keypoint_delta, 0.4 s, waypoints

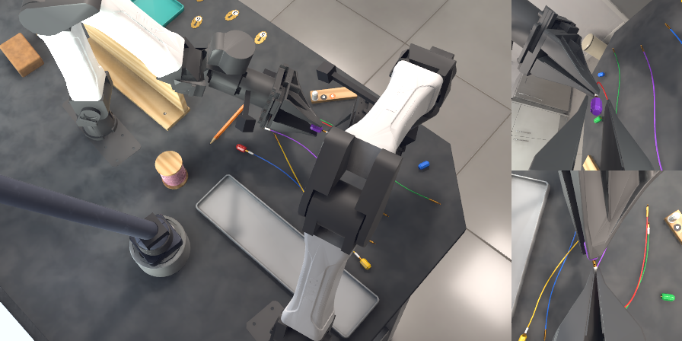R 43 954 553, -48 87 13, 29 2 96, 2. L 10 951 562, 90 33 -29, -41 85 -31, 20. Camera 1073, -8 89 45, 100 9 0

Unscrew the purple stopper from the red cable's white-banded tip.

R501501501501499503498499495 L500501499497517510504481492
